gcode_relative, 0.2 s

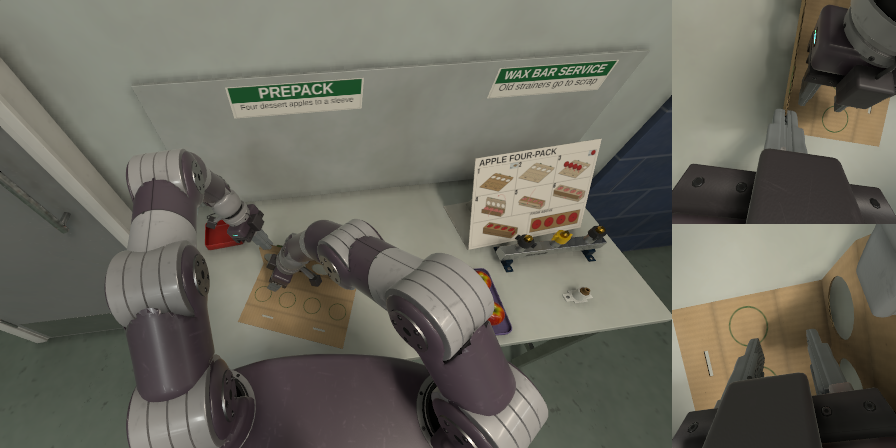R 427 178 35, 10 40 -91, 97 -25 0, 48. L 495 203 117, -10 -41 -91, -97 24 0, 1. Base. Head 0 53. Camera 19 2 857, 60 0 -80, 0 -100 0

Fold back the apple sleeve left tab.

T1 G91 G1 X-31.6 Y-0.8 Z26.1 A0.0 B-0.1 C3.5 S48.4
T2 G91 G1 X-24.3 Y4.7 Z0.2 A0.0 B0.0 C3.1 S1.7
